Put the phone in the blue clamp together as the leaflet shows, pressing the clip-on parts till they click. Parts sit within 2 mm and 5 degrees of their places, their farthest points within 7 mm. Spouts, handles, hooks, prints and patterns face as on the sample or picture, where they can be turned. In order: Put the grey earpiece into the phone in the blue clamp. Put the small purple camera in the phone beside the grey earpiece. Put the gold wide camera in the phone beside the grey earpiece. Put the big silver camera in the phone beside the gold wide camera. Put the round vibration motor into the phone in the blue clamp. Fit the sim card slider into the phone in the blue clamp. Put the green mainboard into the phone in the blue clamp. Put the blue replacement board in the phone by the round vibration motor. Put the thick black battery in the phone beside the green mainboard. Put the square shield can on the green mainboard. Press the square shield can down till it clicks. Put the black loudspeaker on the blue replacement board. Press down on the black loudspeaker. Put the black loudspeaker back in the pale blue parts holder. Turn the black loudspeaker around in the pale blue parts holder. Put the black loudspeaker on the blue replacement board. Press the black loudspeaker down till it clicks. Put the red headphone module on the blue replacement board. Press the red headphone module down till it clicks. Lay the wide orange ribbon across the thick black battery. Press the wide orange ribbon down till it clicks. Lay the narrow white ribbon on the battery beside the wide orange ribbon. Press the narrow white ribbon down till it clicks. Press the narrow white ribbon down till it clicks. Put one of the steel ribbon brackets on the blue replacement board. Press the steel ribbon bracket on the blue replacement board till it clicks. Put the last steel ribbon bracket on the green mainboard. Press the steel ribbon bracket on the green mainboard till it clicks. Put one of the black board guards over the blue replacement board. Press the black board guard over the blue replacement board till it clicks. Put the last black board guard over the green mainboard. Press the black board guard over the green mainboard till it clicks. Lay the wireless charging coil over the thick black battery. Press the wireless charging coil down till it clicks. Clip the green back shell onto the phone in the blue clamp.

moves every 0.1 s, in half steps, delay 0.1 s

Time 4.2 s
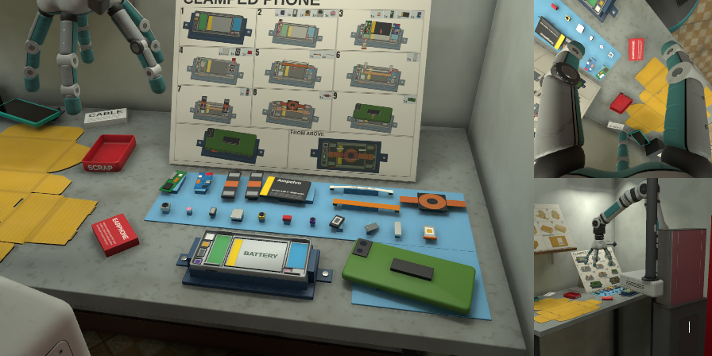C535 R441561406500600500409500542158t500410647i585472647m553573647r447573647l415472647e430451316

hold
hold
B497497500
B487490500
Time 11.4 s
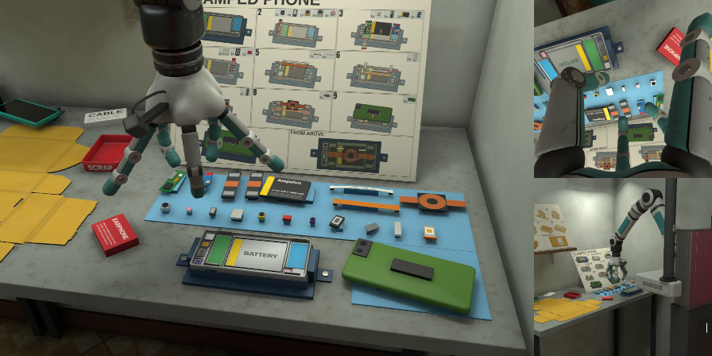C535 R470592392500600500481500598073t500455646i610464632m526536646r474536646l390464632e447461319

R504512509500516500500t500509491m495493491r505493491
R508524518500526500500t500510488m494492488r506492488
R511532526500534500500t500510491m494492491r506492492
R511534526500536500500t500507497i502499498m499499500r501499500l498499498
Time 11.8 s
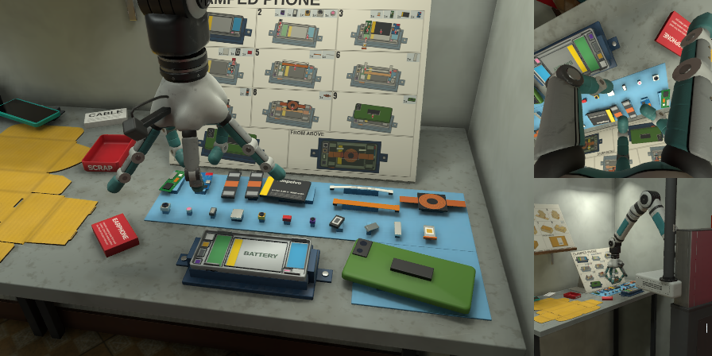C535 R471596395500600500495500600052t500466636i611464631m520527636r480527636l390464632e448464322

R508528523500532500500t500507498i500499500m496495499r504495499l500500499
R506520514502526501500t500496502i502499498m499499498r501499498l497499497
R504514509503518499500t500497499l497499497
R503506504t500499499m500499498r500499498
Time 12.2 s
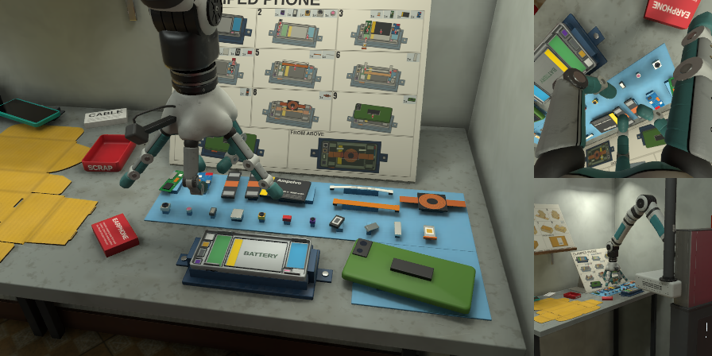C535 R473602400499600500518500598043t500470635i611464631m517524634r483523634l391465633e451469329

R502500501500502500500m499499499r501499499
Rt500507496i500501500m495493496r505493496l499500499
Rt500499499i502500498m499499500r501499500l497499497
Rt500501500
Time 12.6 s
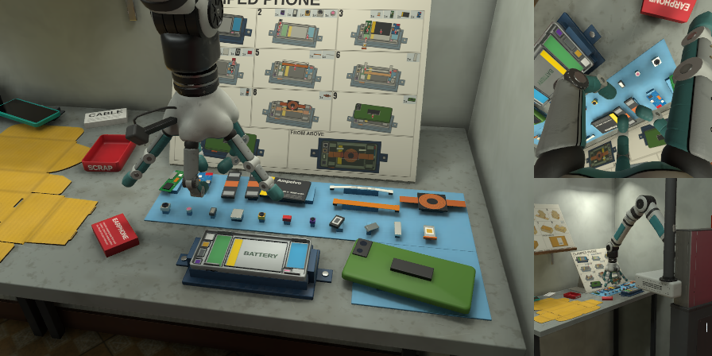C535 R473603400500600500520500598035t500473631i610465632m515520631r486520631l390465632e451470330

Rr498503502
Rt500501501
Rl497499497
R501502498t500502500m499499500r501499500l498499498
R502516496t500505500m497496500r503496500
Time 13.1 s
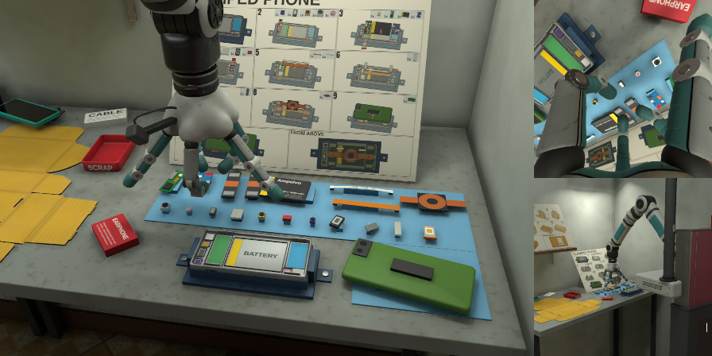C535 R473603400500600500520500598039t500473633i610465632m516522632r484522632l389464631e451470330

R503532495t500505500
R503538495500502500500t500504500m497496500r503496500
R503532495t500504500m497496500r503496500
R502518496t500504500m497496500r503496500
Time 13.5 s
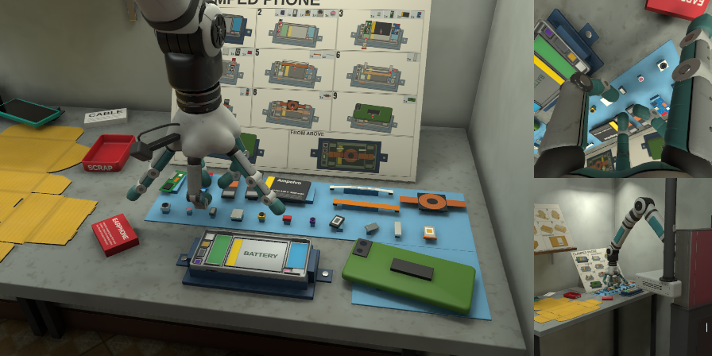C535 R473610400500600500521500598029t500478633i610465632m513518633r487518633l389464631e452472332

Rt500499500m500499500r500499500
Rt500504497i502499498m497496497r503496497l500500499
Rt500501500i503499497m499499500r501499500l498500498
Rt500503499i502499498m498498499r502498499l499500498
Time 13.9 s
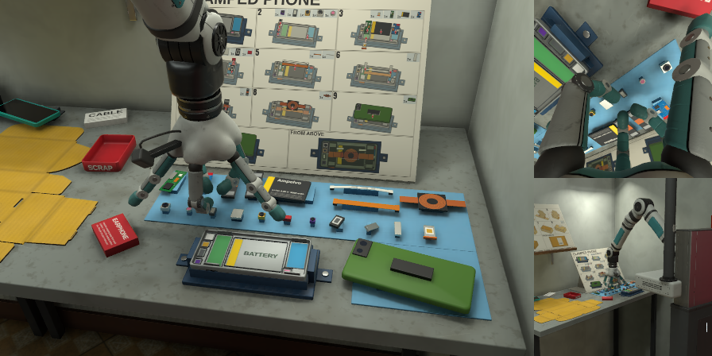C535 R473611400500600500521500598020t500482631i610465632m510514631r490514631l391464632e452474334

Rt500506496i499500500m496495496r504495496l500500499
Rt500500501i503499497m500500501r500500501l497499497
Rt500501500i502499498m499499500r501499500
R499502497t500497503i502499498m502503503r498503503l496498496
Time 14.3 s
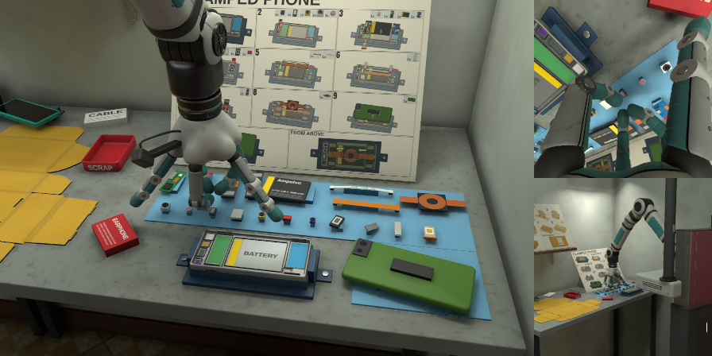C535 R473611400500600500521500598016t500484631i609465633m509512631r491513631l392465633e452474334

R499512497i504499496l496499496
R501524498500498500500l496499496
R501526498i504499496l496499496
R501522498
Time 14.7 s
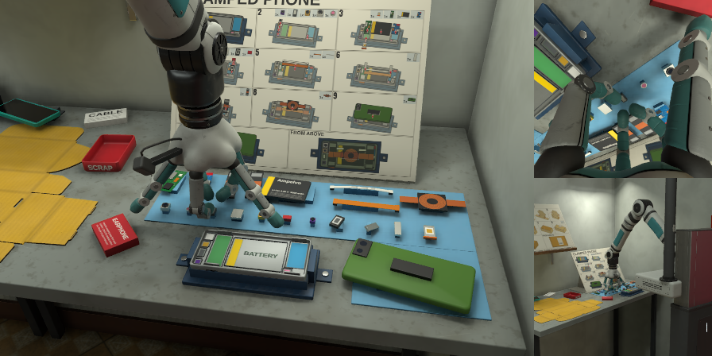C535 R473616400500600500520500598019t500482632i609465633m510514632r490514633l392465633e453476336

R500512496
hold
hold
hold
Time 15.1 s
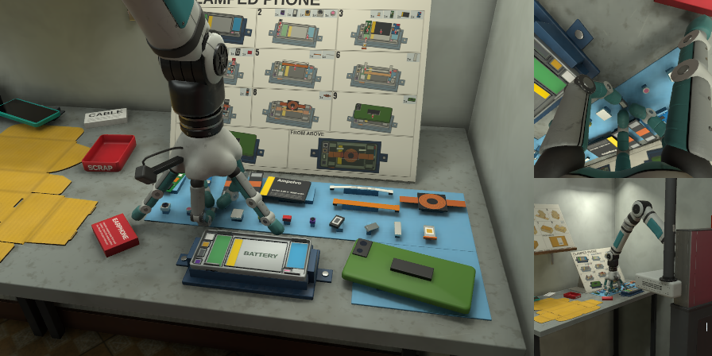C535 R473617399500600500520500598020t500482632i609465633m510514633r490515633l392465633e453477337

Rt500501500m499499500r501498500
Rt500505500m497496500r503496500
Rr503496500
Rt500505500m497496500r503496500
R501498498t500501499i503499497m499498499r501498499
Ri501499499l498499498
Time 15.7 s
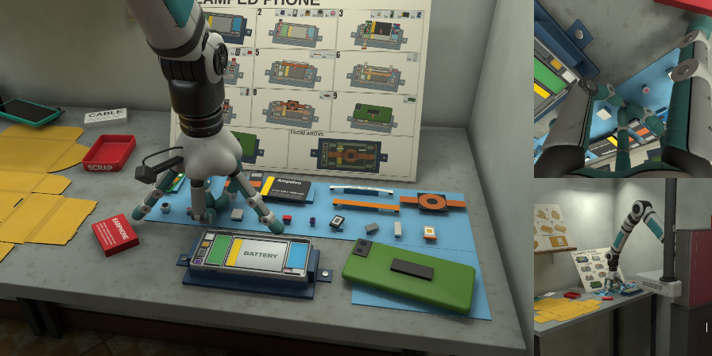C535 R473617399500600500520500598011t500487633i609465633m508511633r492511633l392465633e453477337

Rl499499499
Rt500501499i499500500l500499500
hold
hold
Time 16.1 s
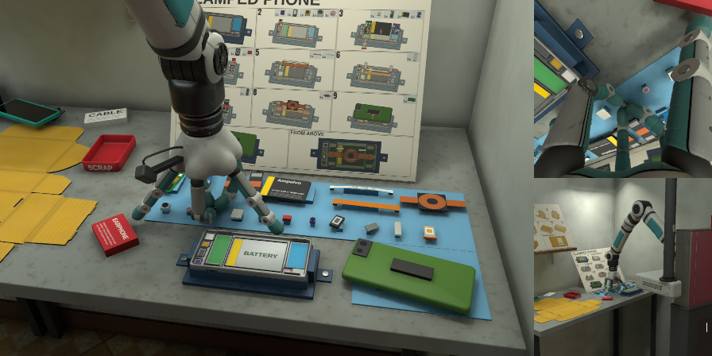C535 R473617400500600500520500598011t500486632i608465633m508510632r492510632l392465634e453477337

R501494498l500501500
R501488498i503499497
R501474498
R500462496l502500501
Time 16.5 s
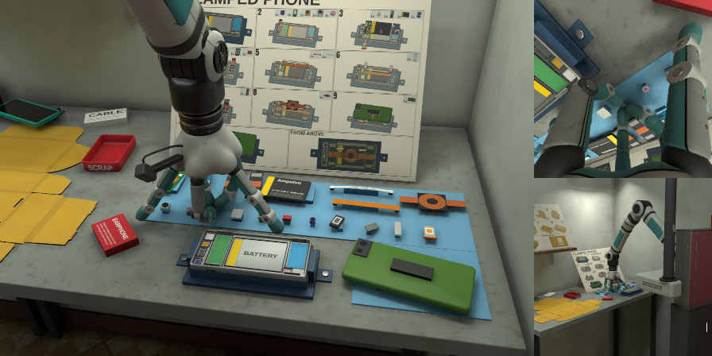C535 R473616400500600500520500598011t500486632i603466637m508510632r492510632l393465634e453475335

R500462484l503501502
R501468469
R501482444
R497492424
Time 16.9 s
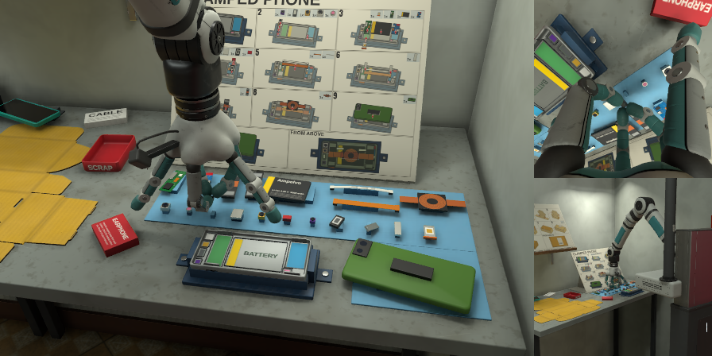C535 R473609397500600500520500598011t500486632i603466637m508510632r492510632l395466636e452471331

R498498415
R498500415
R499500429
R499500447500500500500
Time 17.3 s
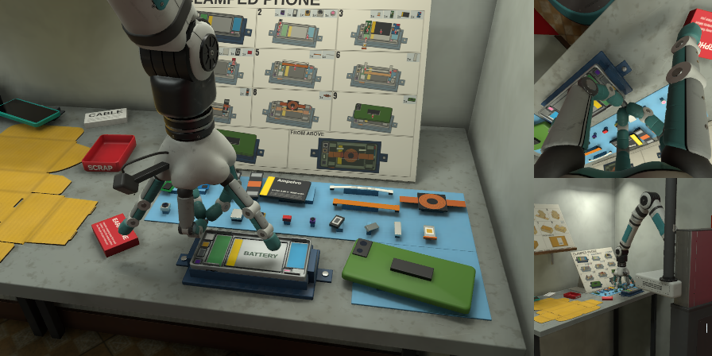C535 R472609380500600500520500598011t500486632i603466638m508510632r492510632l395466636e451464322

R500508470
R500516487
R501518494
R500512496
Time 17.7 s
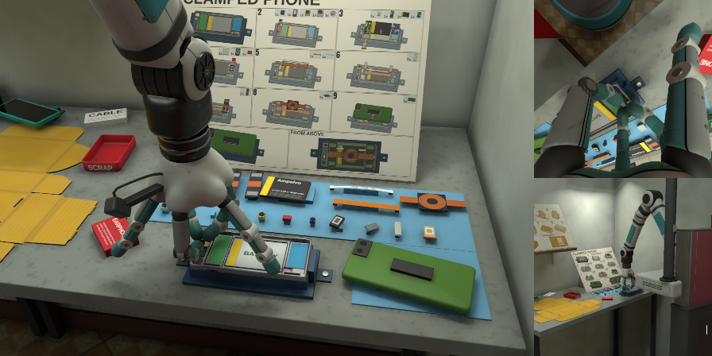C535 R472611373500600500520500598011t500486632i603466638m508510632r492510632l395466636e452463321

hold
R501500498
hold
hold
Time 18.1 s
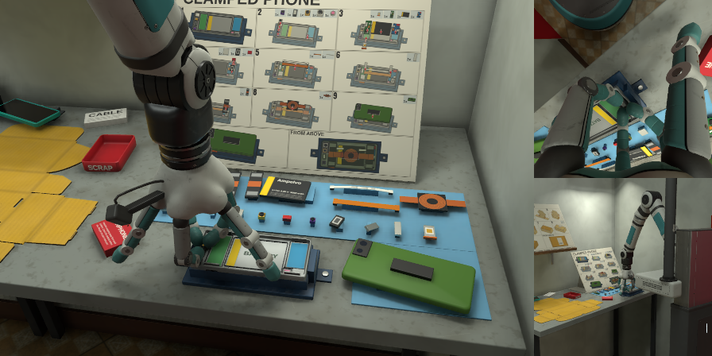C535 R472612372500600500520500598011t500486632i603466638m508510632r492510632l395466636e452464321

hold
Ri502499498
Rt500500499i501500500
Rt500499500m500501500r500501500
Rm501501500r499501500
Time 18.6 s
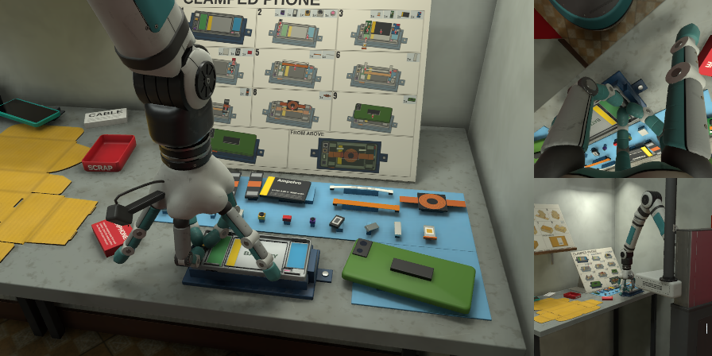C535 R472612372500600500520500598011t500486632i602467638m508510632r492510632l395466636e452464321

Rt500498500m501502500r499502500
Rt500498500m502502500r499502500
Rt500499500
Rm501501500r499501500
R500496500
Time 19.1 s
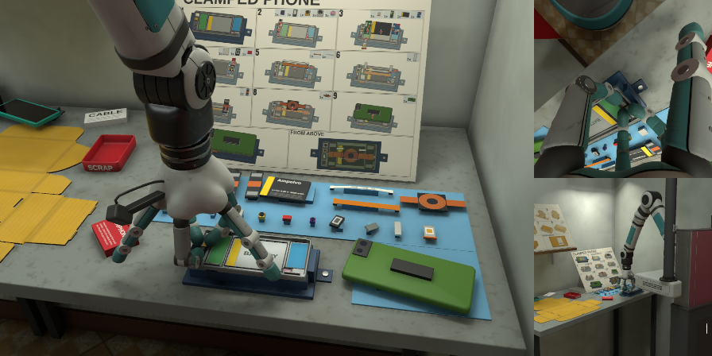C535 R472612372500600500520500598015t500484632i604466637m509512632r491512632l395466636e452464321

R501492503503500499500
R502492508507500499500
R505496516510500498500l499500500
R505502516510500498500i504499497l496499497
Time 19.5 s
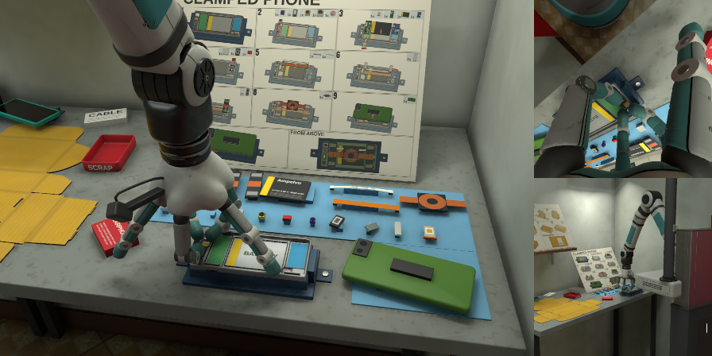C535 R472611374501600503520497598016t500484632i604466637m510513632r491513632l395466636e452463321

R502508508
R502506501i505498496m500501500r500501500l497499497
R501504498t500499501i504499497l498499498
R501496498t500498502l497499497
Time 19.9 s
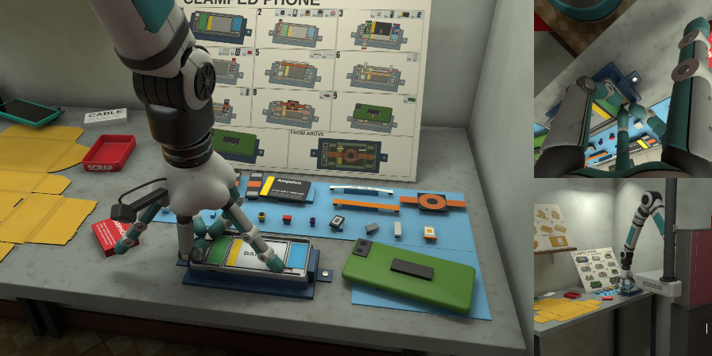C535 R473612376501600506520493598016t500485631i609465633m510513632r491513632l393466635e452464322

R501482498l497498497
R508474502497500501500t500498502i501499499l495498495
R518478509490500502500i502499498l496498496
R519486510489500503500i503499497
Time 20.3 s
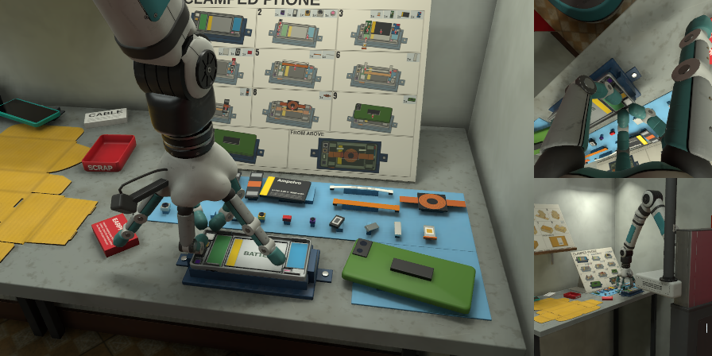C535 R474609377501600505520495598018t500483633i609465633m510514632r491514632l393465635e451463320

Rt500500499i503499497l496499497
Ri504499496
hold
Rl496499496
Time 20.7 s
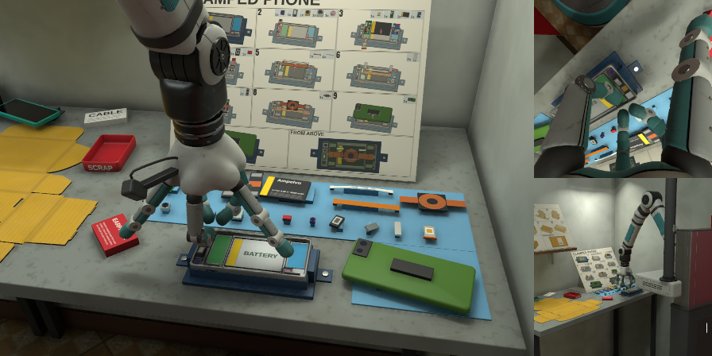C535 R476608378500600501520499598018t500483632i610464632m510514632r491514632l391465633e453464321

hold
Rl496499496
Ri503499497l498499498
R501498498
R511498501l496499496
R528500508t500503498i502499498m498498498r501497498l497499497
R554502517t500501500i503499497m500499500r500499500l496499496
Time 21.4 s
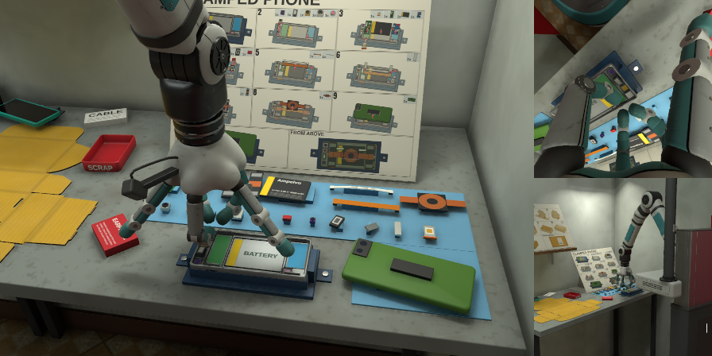C535 R477608379500600501520499598018t500483632i610464632m510514632r491514632l391465633e454465322

R580502524t500502499i502499498m499498499r501498499
R596502528t500504497i499500500m497496497r503496497l499500499
R603502532t500500501i503499497m500500501r500500501l496499496
R597502531t500501500i502499498m500499500r501499500l496499496
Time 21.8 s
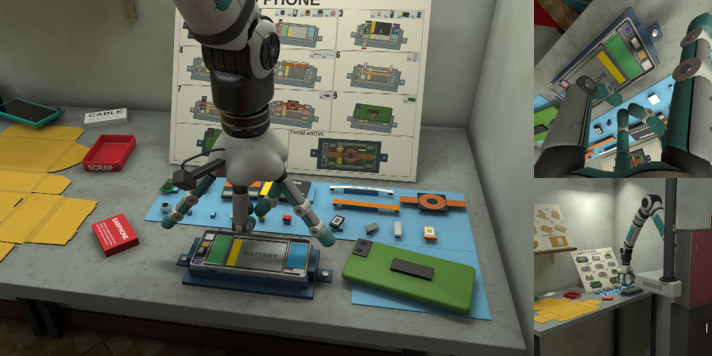C535 R492609384499600501520500598012t500486631i610464632m508511631r492511631l392465633e461469325

R582500525t500498503i503499498m501502502r499502502l496498497
R560504519i504499496r499502501
R536510510i503499497l496499496
R516512504m501501501l497499497
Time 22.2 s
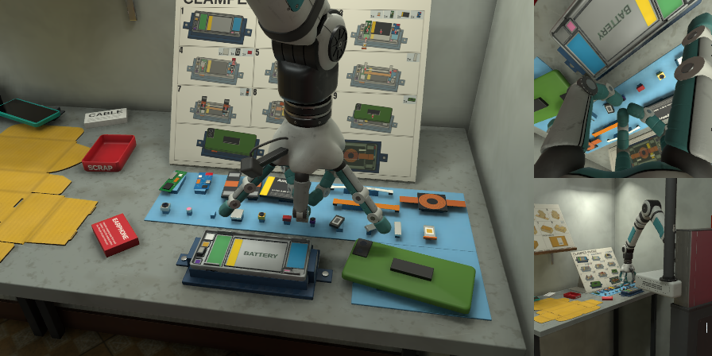C535 R510609390499600501520500598013t500485632i610464631m508512632r492512632l390464632e469476328

hold
hold
hold
hold
